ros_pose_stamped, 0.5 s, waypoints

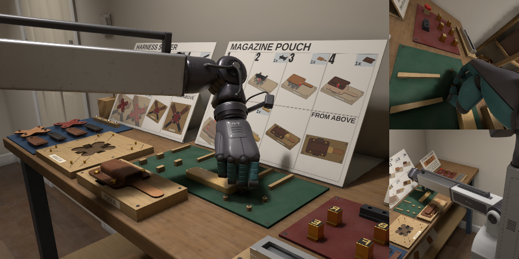R 776 -279 3, 0 1 -100, -51 -86 0, 0, tips 17 37 104, 20 57 103, 7 33 77, -8 29 70, -17 31 61. Base. Camera 355 -740 306, 54 80 -28, 82 -57 -6
pose: {position: {x: 0.7756, y: -0.2792, z: 0.0032}, orientation: {x: -0.964, y: 0.265, z: 0.001, w: 0.003}}
gripper: {position: 0.0000}
thumb: {thumb_x: 0.0175, thumb_y: 0.0365, thumb_z: 0.1042}
index: {index_x: 0.0195, index_y: 0.0569, index_z: 0.1034}
middle: {middle_x: 0.0067, middle_y: 0.0326, middle_z: 0.0773}
ring: {ring_x: -0.0083, ring_y: 0.0292, ring_z: 0.0698}
little: {little_x: -0.0166, little_y: 0.0311, little_z: 0.0606}
base: {forward: 0.0000, left: 0.0000, turn_left: 0.000}

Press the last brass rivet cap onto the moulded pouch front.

pose: {position: {x: 0.7601, y: -0.2539, z: 0.0529}, orientation: {x: -0.964, y: 0.265, z: 0.002, w: 0.003}}
thumb: {thumb_x: 0.0176, thumb_y: 0.0389, thumb_z: 0.1020}
index: {index_x: 0.0200, index_y: 0.0537, index_z: 0.1017}
middle: {middle_x: 0.0068, middle_y: 0.0323, middle_z: 0.0733}
ring: {ring_x: -0.0082, ring_y: 0.0284, ring_z: 0.0656}
little: {little_x: -0.0160, little_y: 0.0311, little_z: 0.0597}
base: {forward: 0.0002, left: 0.0000, turn_left: 0.000}
